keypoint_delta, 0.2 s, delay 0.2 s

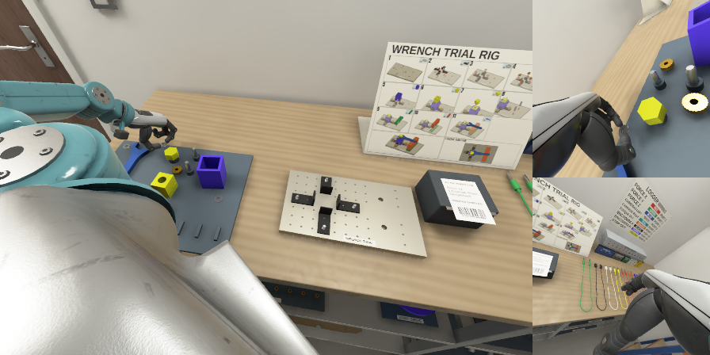R 549 174 21, 0 100 1, 76 -1 64, 96, tips 15 -12 123, 21 106 124, 4 106 125. L -311 496 549, 0 100 0, -64 0 -77, 8, tips 18 -30 107, 18 -62 108, 6 -44 65. Base. Head 50 50. Camera 519, 0 76 65, 100 0 0

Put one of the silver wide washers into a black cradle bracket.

Rt500500500m500500500 L537433490504501507496501493t500498498i501504498m500500499 B500500500 E499500
